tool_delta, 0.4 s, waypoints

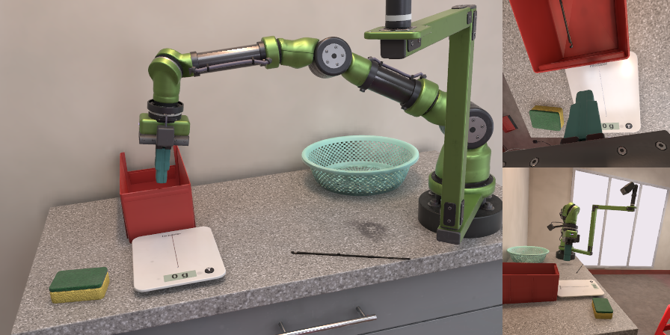R -209 376 1029, -19 98 2, 96 18 21, 0. Camera 540, -2 34 94, 100 7 0

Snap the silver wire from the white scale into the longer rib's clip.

R403520575482494500501
